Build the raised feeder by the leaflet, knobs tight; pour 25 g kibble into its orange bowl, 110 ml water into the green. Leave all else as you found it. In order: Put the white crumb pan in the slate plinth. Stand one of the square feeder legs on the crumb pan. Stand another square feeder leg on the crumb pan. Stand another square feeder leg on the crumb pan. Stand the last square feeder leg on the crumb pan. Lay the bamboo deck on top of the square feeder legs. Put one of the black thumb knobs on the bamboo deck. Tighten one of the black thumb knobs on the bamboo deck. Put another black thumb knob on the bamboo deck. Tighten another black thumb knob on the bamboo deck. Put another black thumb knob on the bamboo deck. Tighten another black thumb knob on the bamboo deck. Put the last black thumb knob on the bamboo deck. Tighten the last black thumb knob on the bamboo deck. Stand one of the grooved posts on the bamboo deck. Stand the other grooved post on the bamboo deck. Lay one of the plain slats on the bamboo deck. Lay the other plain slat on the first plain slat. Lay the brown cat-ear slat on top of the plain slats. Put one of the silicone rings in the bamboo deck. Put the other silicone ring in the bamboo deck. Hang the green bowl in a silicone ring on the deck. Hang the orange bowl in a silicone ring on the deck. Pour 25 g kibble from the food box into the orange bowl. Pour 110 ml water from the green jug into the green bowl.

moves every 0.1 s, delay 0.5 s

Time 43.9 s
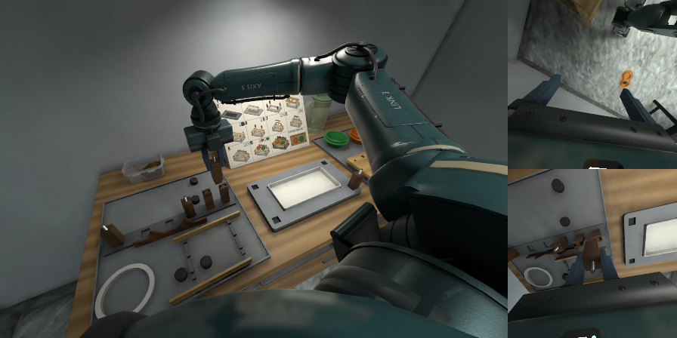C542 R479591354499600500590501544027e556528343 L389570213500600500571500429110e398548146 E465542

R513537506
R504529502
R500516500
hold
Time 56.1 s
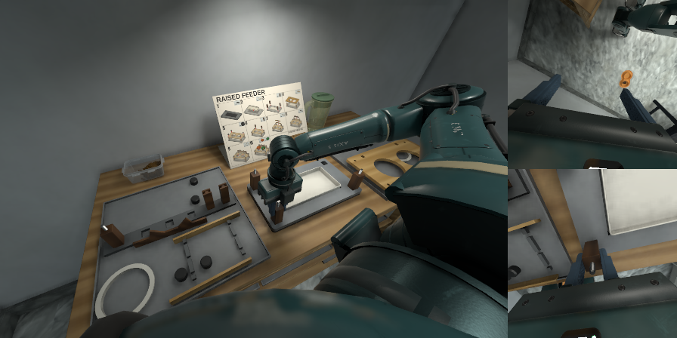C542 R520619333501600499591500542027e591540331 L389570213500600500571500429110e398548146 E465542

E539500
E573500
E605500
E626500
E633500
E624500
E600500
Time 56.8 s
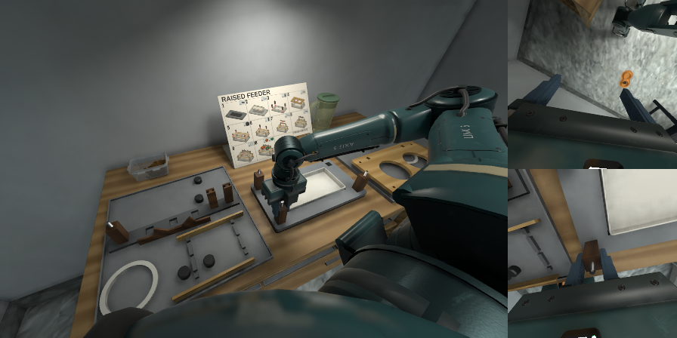C542 R529619332501600499594500534027e599540323 L388570223500600500565500424110e391548156 E469542

E564500
hold
hold
hold
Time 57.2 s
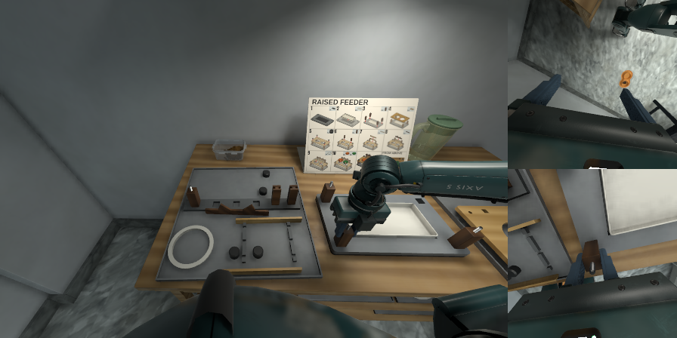C542 R576619305500600498599500483027e632540263 L400570280500600500518500402110e369548221 E499542

hold
hold
hold
R500500500500500500514
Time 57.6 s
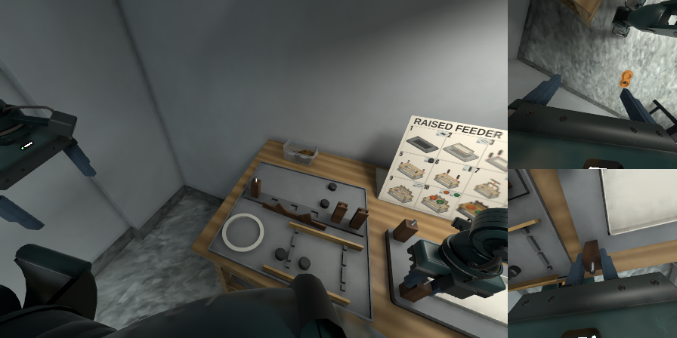C542 R594619282499600498590500457027e636540225 L418570307500600500490500400110e372548258 E515542

hold
hold
hold
R500499500
R500488500
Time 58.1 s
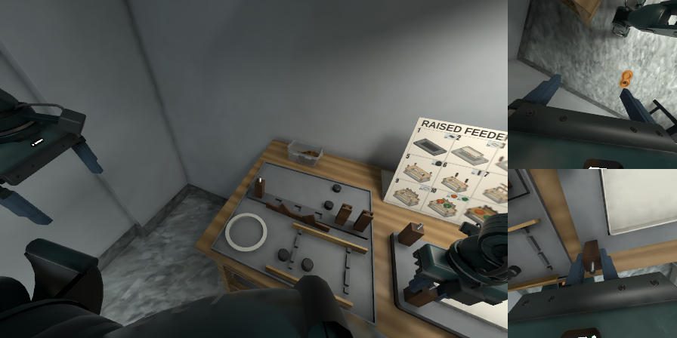C542 R594619281499600498590500456033e636540224 L419570308500600500489500401110e372548259 E516542

R500472500
R497459503500498500500
R493455507501496501504
R483465516502491501500
R474481525503486501500
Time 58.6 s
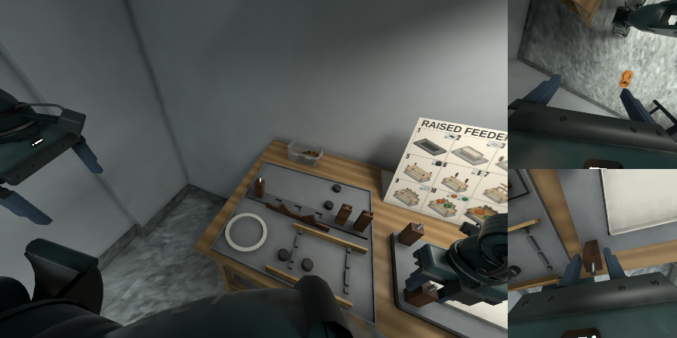C542 R594619281499600498590500456041e636540224 L419570308500600500489500401110e372548259 E516542

R467494531503483501500e493487544
R465501532504482502500e489488545
R465503532505482502500
R465503532505482502500
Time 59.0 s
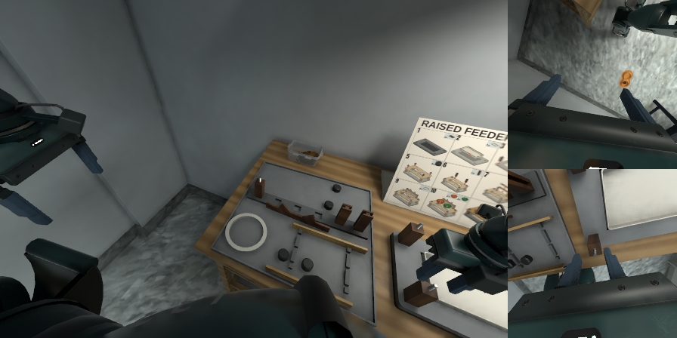C542 R592602283499600500591501460045e636536224 L419570308500600500490500401110e372548259 E516542

R464503532505481502500
R464503532505481502500
R465503532505482502500
R465503532505482502500e478500534
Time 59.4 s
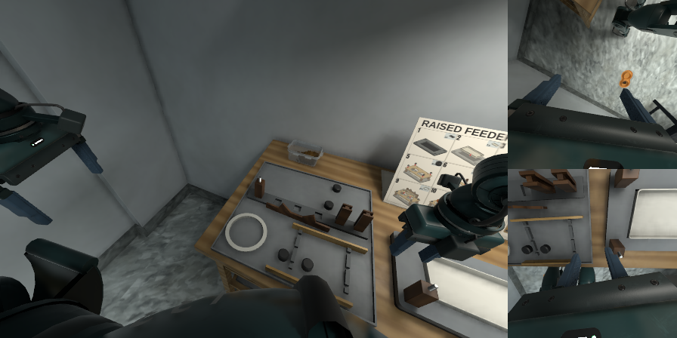C542 R578599296496600504599504484045e632531243 L419570308500600500489500401110e372548259 E516542

R465503532505482502500e477500532
R465503532505482502500e476503530
R464503532505481502500e474505529
R465503531504482502500
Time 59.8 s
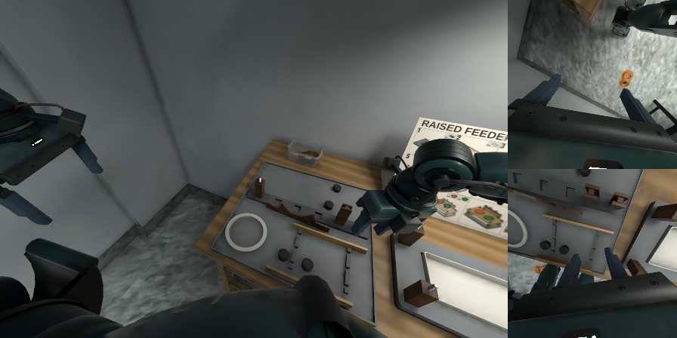C542 R563600309492599510599507512045e624532260 L419570308500600500489500401110e372548259 E516542

R464502531504482502500
R465502531505482502500
R465503531505482502500
R465503531505482502500
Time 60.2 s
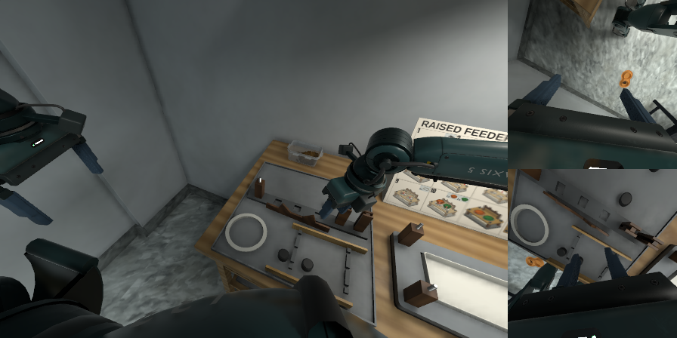C542 R548602323487598513592508538045e613533273 L419570308500600500489500401110e372548259 E516542

R465503531505482502500
R465502532505482502500
R465503532505482502500
R465503531505482502500
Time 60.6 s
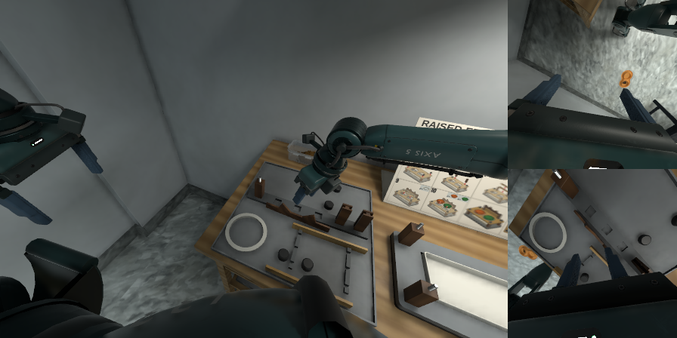C542 R532603336480597514578507562045e600537284 L419570308500600500490500401110e372548259 E516542

R471502525504485501500
R478501519504489501500
R488501511503494501500
hold
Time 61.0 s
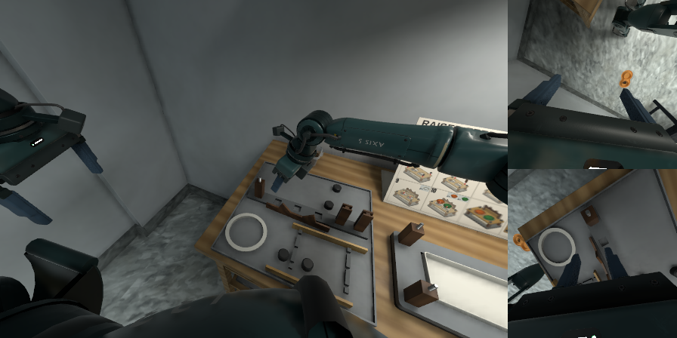C542 R517604350473595514559504581045e584542292 L419570308500600500489500401110e372548259 E516542

hold
R501500501500500500500
hold
R500500500
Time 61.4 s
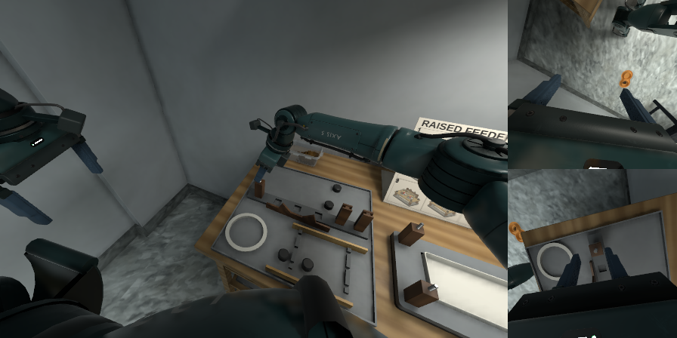C542 R506605359469594513541501591045e572546295 L419570308500600500489500401110e372548259 E516542

hold
R501507501
R501517501
R501524501
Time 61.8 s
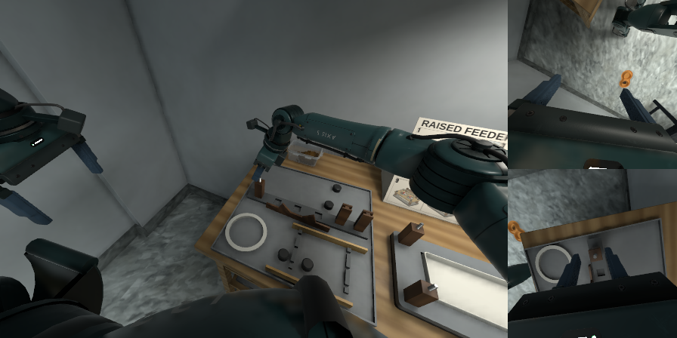C542 R506605360468594514540500592045e571546295 L419570308500600500489500401110e372548259 E516542

R501525500
R500522500
R500518500
R500512500
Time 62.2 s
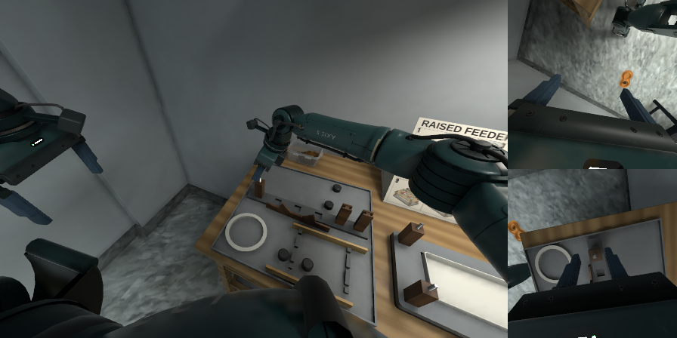C542 R506607360468594514540500591045e571548295 L419570308500600500490500401110e372548259 E516542

hold
hold
R500500500500500500460
R500500500500500500460
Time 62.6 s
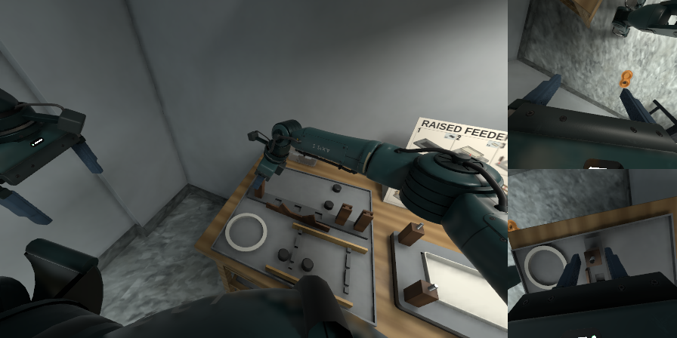C542 R506617360468594513540500592045e570553295 L419570308500600500490500401110e372548259 E516542

R500500500500500500460
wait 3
R500500500500500500460
R500500500500500500466
hold
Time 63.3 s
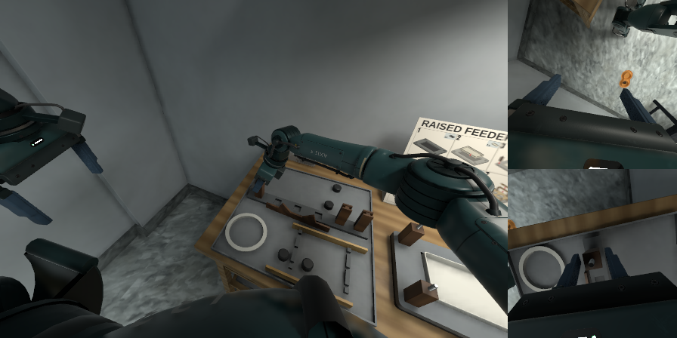C542 R506619360468594514540500592045e569554295 L419570308500600500489500401110e372548259 E516542

hold
hold
hold
R501485500 L500501503
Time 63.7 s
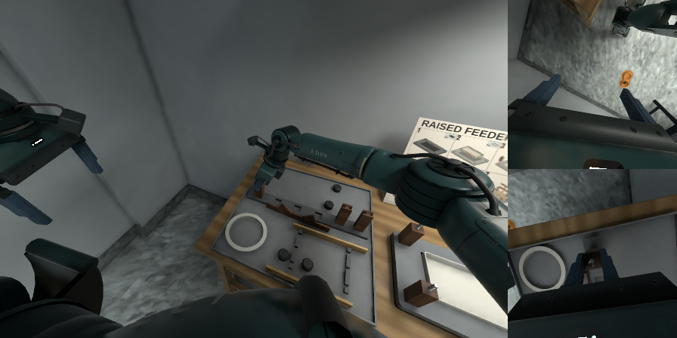C542 R506619360468594514540500592028e569554295 L419570308500600500489500401110e372548259 E516542

R505471499 L500501505
R522471498500499500500 L500501504
R539481494500497500500
R551489493500495500500
R554493492500495500500
R554495492499495500500
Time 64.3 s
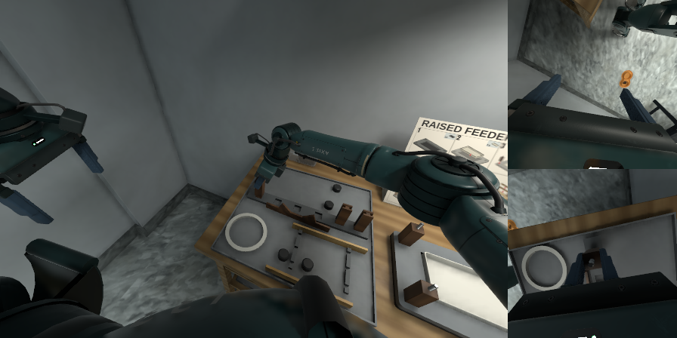C542 R507613360468594514540500592027e572550295 L419570309500600500490500401110e372548260 E516542

R556495492499495500500
R556495492499495500500e533495482
R556495492500495500500
R555494492500495499500
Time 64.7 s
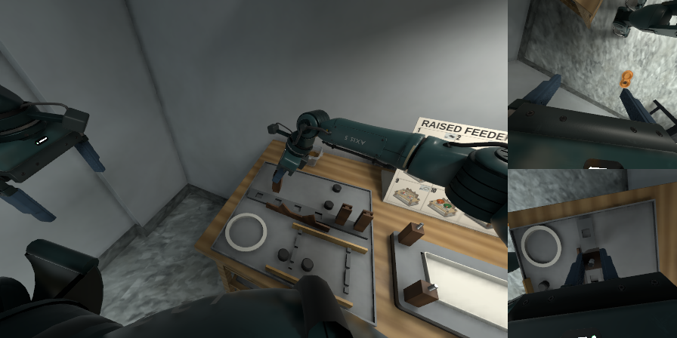C542 R526607357468594513535499594027e588547290 L419570309500600500489500401110e372548260 E516542

R556494492500495499500
R555495492499495500500
R556495492499495500500
R556495492500495500500
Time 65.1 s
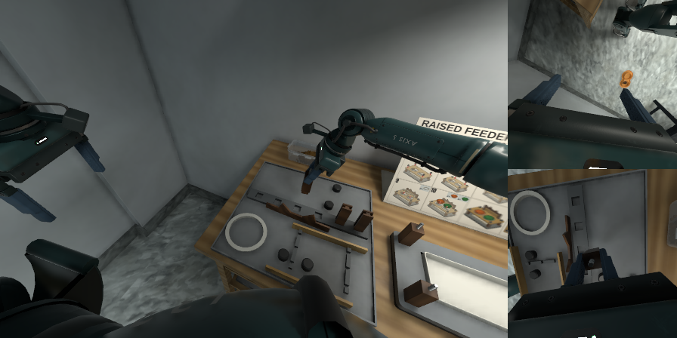C542 R550605354467594510528500596027e603546282 L419570309500600500490500401110e372548260 E516542

R555494493500495500500
R555495492500495500500
R553495493500495500500
R544496494500496499500
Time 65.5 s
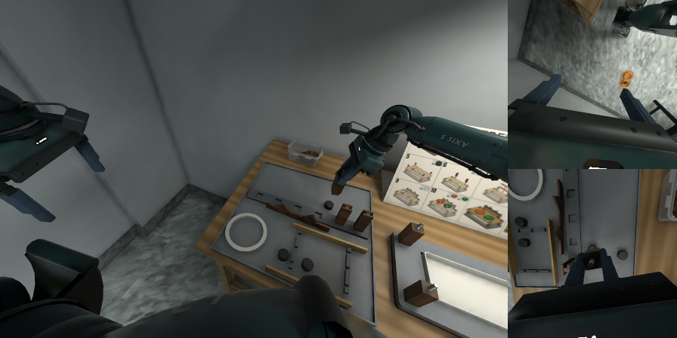C542 R574602351467594507521500598027e613545274 L419570309500600500490500401110e372548260 E516542

R532497495499497499500
R518498497
hold
hold
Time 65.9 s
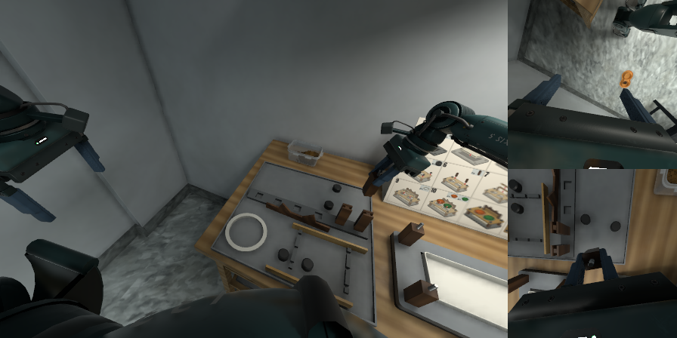C542 R597600347466594505513499599027e618545269 L419570309500600500490500401110e372548260 E516542

hold
B500499499
B500495495
B500489489
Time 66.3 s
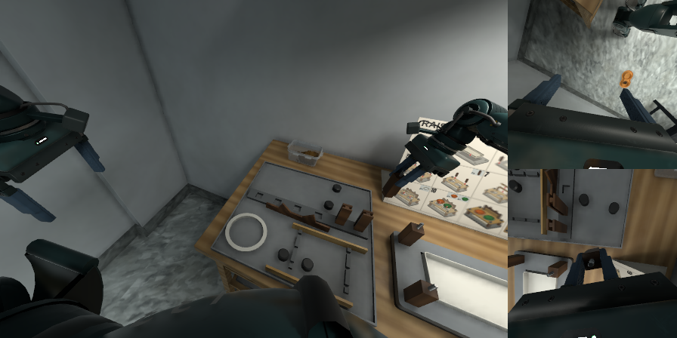C542 R606599346466594504511500599027e618545269 L419570309500600500490500401110e372548260 E516542

B499484484
B499479479
B498474474
B498470470
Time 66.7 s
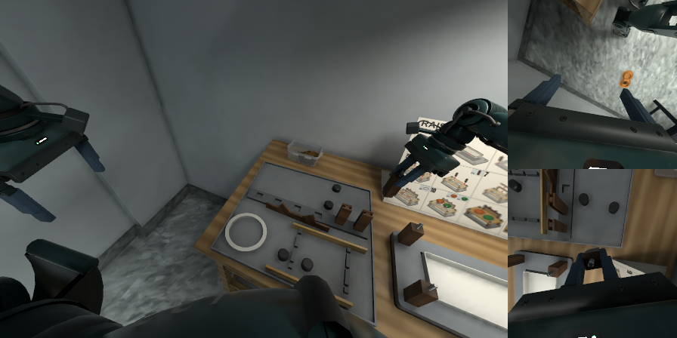C542 R606599346467594504511500599027e618545269 L419570309500600500489500401110e372548260 E516542

B498467467
B498465465
B498463464
B497463464
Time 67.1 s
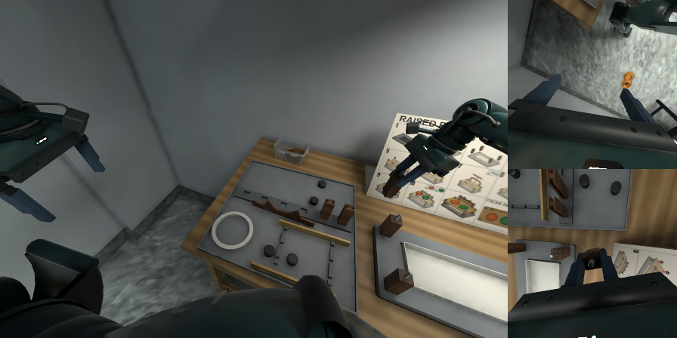C542 R606599346466594504511500599027e618545269 L419570309500600500489500401110e372548260 E516542

B497464463
B497465464
B498467467
B498470470
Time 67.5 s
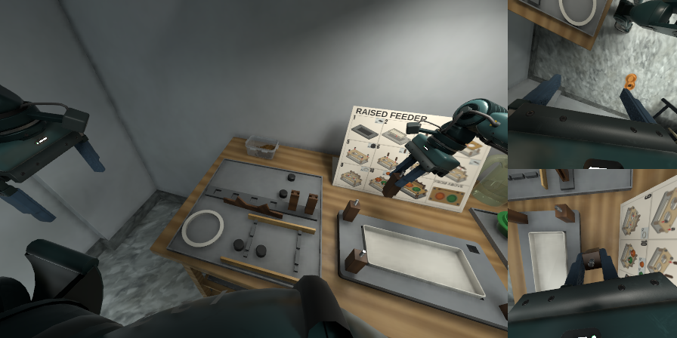C542 R606599346466594504511500599027e618545269 L419570309500600500490500401110e372548260 E516542

B499474473
B499478477
B499482482
B499487488
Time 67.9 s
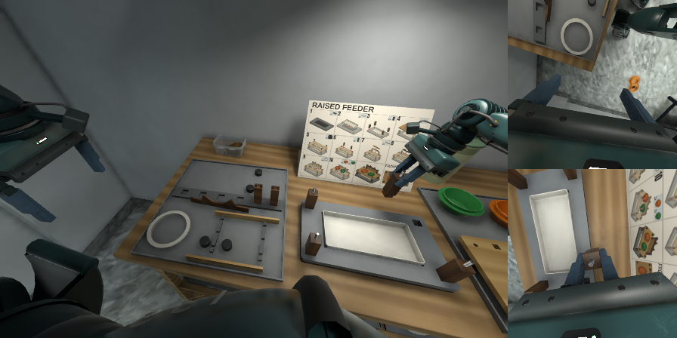C542 R606599346466594504511500599027e618545269 L419570309500600500490500401110e372548260 E516542

B500493493
hold
hold
hold
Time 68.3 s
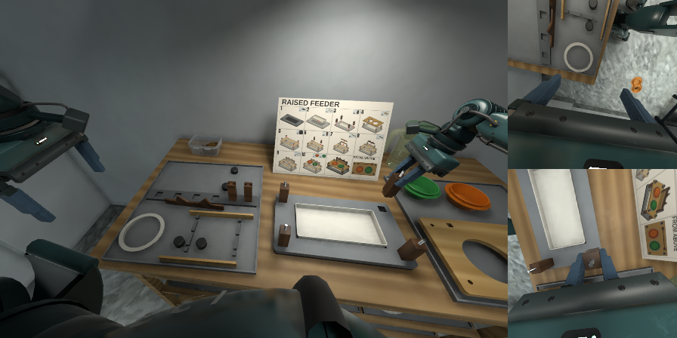C542 R606599346466594504511500599027e618545269 L419570309500600500490500401110e372548260 E516542

hold
hold
hold
hold
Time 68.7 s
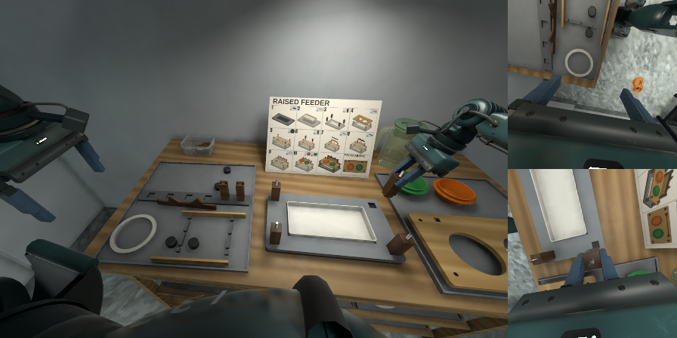C542 R606599346466594504511500599027e618545269 L419570309500600500489500401110e372548260 E516542

R498511502
R496522504500499500500
R496526503
R498522501
R500513500
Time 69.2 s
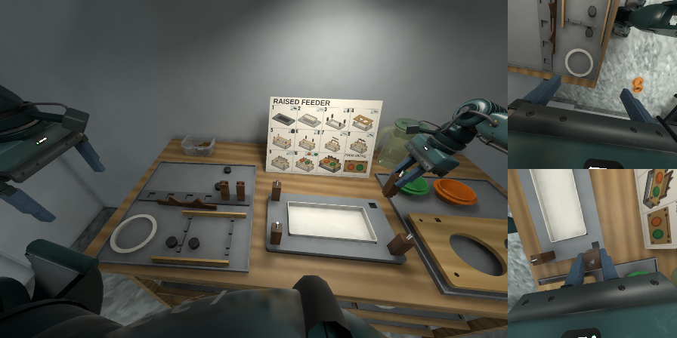C542 R606599346466594504511500599027e618545269 L419570309500600500489500401110e372548260 E516542

R500505500
hold
hold
hold
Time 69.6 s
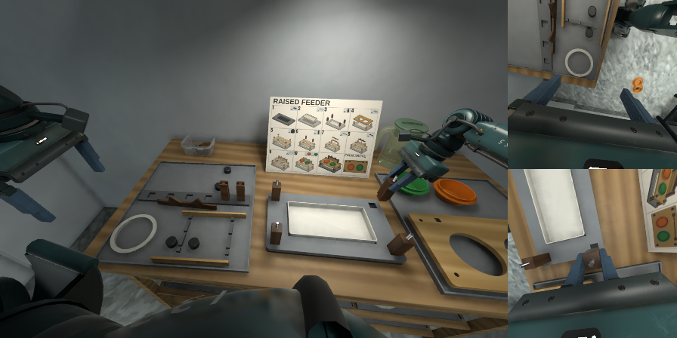C542 R605608347466594503510500600027e616549271 L419570309500600500490500401110e372548260 E516542

R499501500
R497503500
R496504500
R496504500
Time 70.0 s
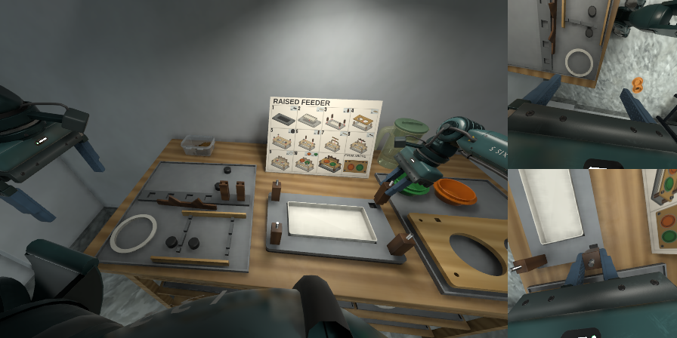C542 R605610347466594503510500600027e616550271 L419570309500600500490500401110e372548260 E516542

R497504500
R497504500
R497504501
R498505501
R499505500
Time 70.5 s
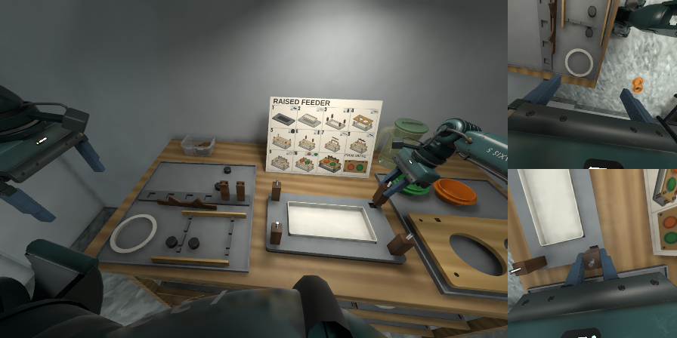C542 R603611347466594503510500600027e616551271 L419570309500600500490500401110e372548260 E516542

R500505500
R500505500
R500506500
R500506500
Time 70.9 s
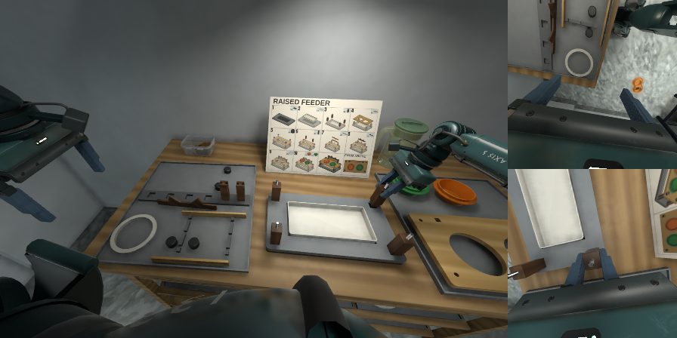C542 R602613347466594503510500600027e615551271 L419570309500600500490500401110e372548260 E516542

R500505500
R500505500
R500505500
R500505500
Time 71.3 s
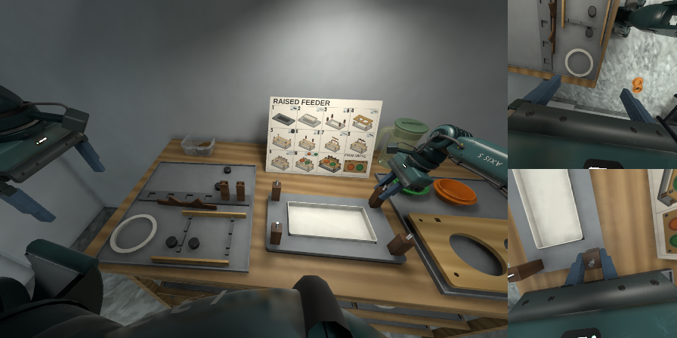C542 R602616347466594503510500600027e615553271 L419570309500600500489500401110e372548260 E516542

R500507500
R500500500
hold
hold
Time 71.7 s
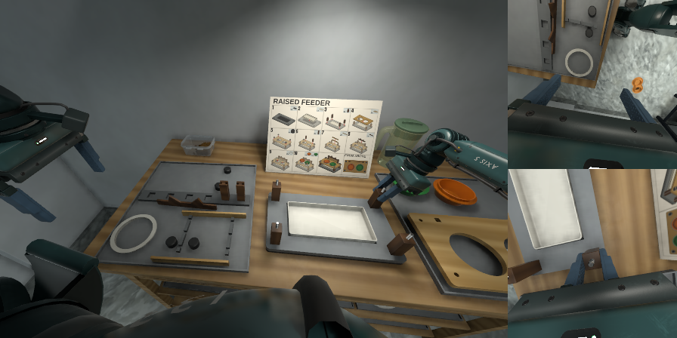C542 R602618347466594503510500600027e615554272 L419570309500600500489500401110e372548260 E516542

hold
hold
hold
E495500
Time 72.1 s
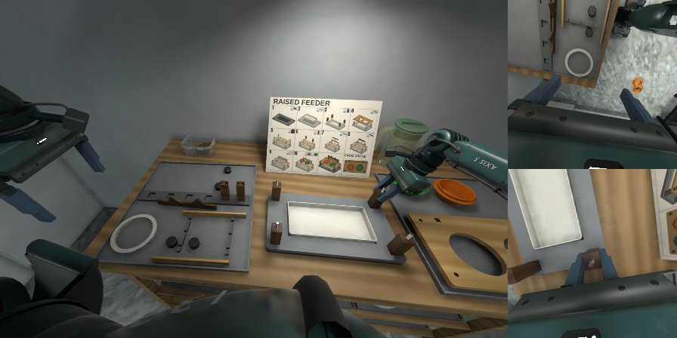C542 R602618347466594503510500600027e615554271 L419570309500600500489500401110e372548260 E516542

E476500
E444500
E410500
E383500
E369500
E372500
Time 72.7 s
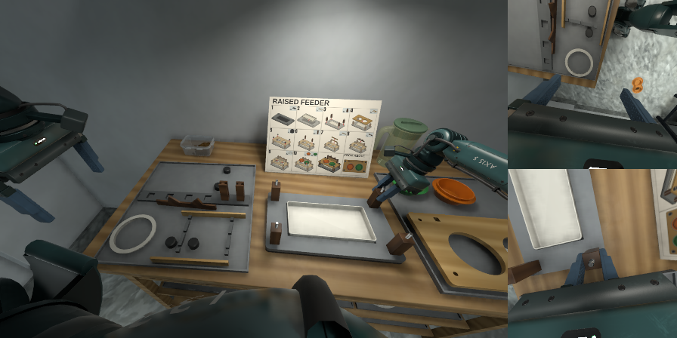C542 R599618350466594503507500600027e614554274 L417570307500600500492500400110e371548257 E514542

E391500
E424500
hold
hold
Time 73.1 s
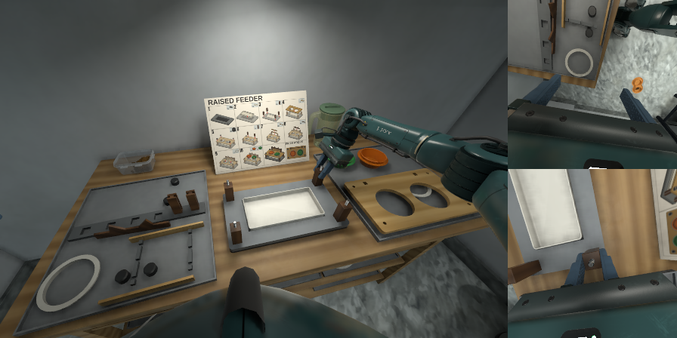C542 R539618379468594488465500594027e584554317 L392570264500600500535500406110e372548199 E489542

hold
hold
hold
hold
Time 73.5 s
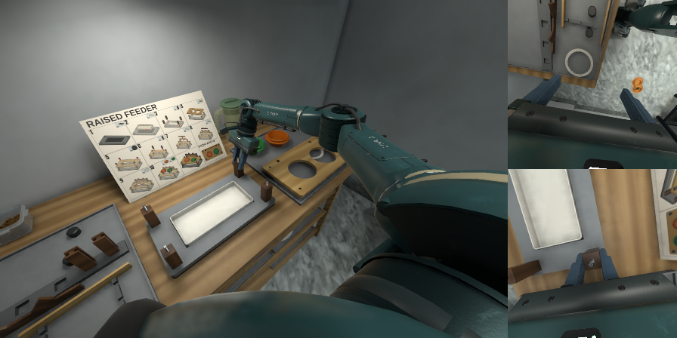C542 R480618382475594477432500573027e545554341 L387570220500600500568500426110e393548152 E467542

hold
R500500499500500500514
hold
R500500500
hold
R499492500
R499478500
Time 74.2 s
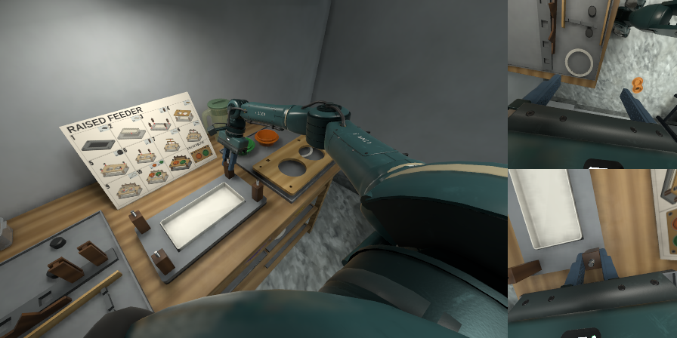C542 R477618382476594476431500572027e543554342 L388570217500600500569500428110e395548150 E466542

R501464501500501500500
R505457502500503499500
R511461504500507498500
R520478507500512497500
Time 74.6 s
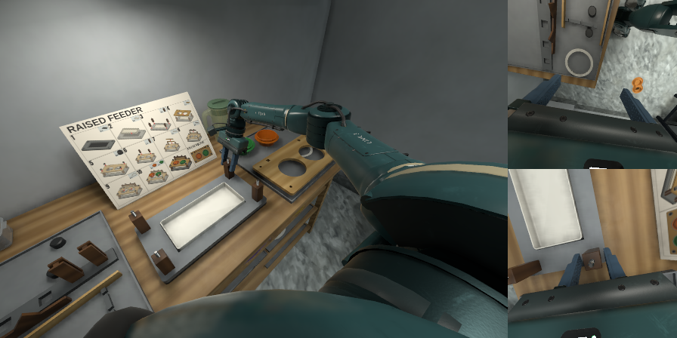C542 R477618382476594476431500572041e544553342 L388570217500600500569500428110e395548150 E466542

R528494509499515496515
R530503510499517496500
R531506510500518496500
R531508510500518496500
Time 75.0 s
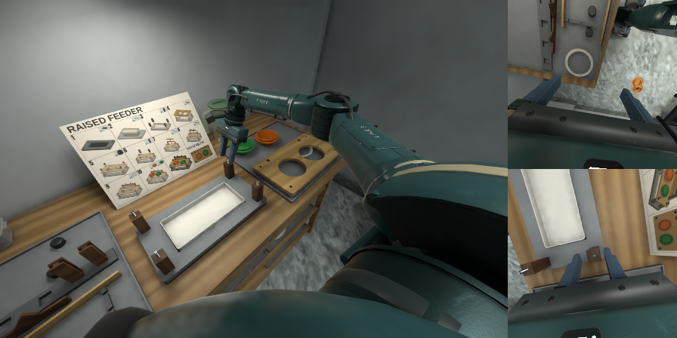C542 R478602382476594478433500574041e548546343 L388570217500600500569500428110e395548150 E466542

R532508510500518495500
R532508510500518495500
R531507510500517495500
R531508510500518495500
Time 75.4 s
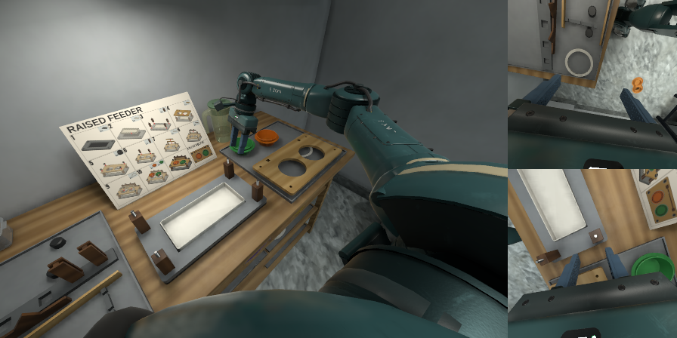C542 R490600386476596482452504587056e558545342 L388570217500600500569500428110e395548150 E466542

R531508510500518496500
R531508509500517496500
R532507510500518495500
R532507510500518495500
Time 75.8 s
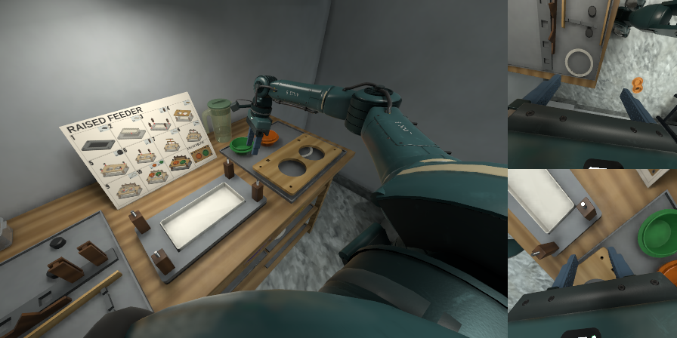C542 R503603390479597488477507597056e566545341 L388570217500600500569500428110e395548150 E466542

R531507509500517495500e510497497
R531508509500517495500
R531507510501518496500
R532507510501518496500
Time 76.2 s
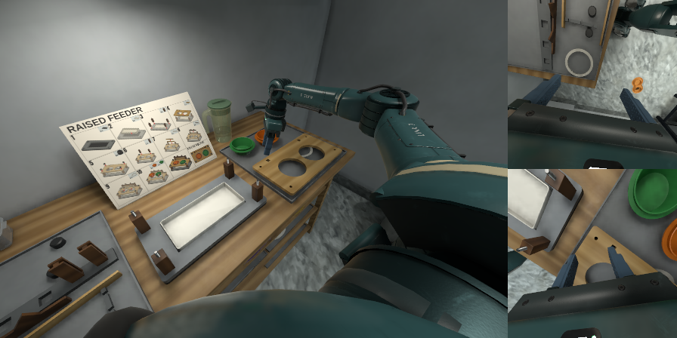C542 R517606394483598493503508600056e573545339 L388570217500600500569500428110e395548150 E466542

R532507509500518495500
R532507509500518495500
R531507509500517495500
R532507509500517495500
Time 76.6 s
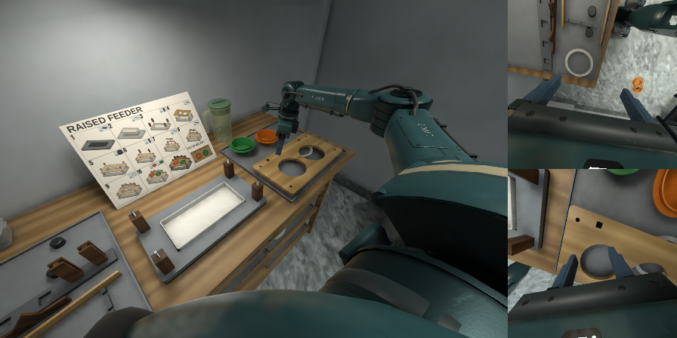C542 R530609399488599497530507595056e577544337 L388570217500600500569500428110e395548150 E466542

R527506508500515496500
R522505506500512497500
R513503504500508498500
R506501502
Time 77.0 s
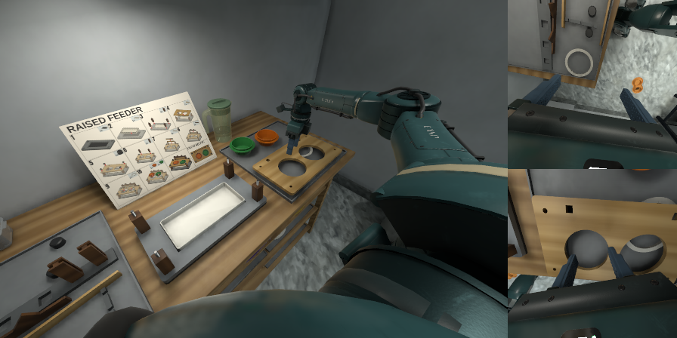C542 R544612403495600499555503584056e579545336 L388570217500600500569500428110e395548150 E466542

hold
hold
R498512501501500500500
R497523502
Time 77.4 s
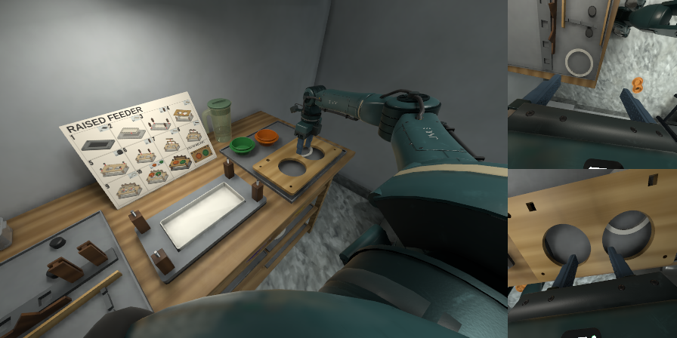C542 R555615406500600499571501571056e579546336 L388570217500600500569500428110e395548150 E466542

R497528501
R498527501
R499524501
R499521501501499500500
